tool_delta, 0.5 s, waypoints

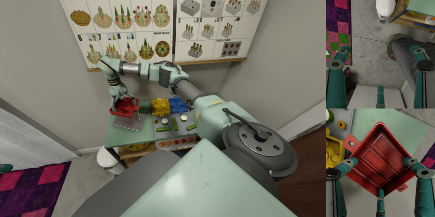R -239 476 465, 2 100 -1, -100 2 -1, 114, tips 0 -66 147, 57 33 149, -54 32 150. L -439 297 5, 0 100 0, 64 0 77, 142, tips 0 82 147, 71 -41 147, -71 -41 147. Base. Head -39 48. Camera 633, 0 75 67, 100 0 0

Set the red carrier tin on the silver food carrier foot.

R500501513500500500528t500475493i545520474m452523473 L500500500 B500500500
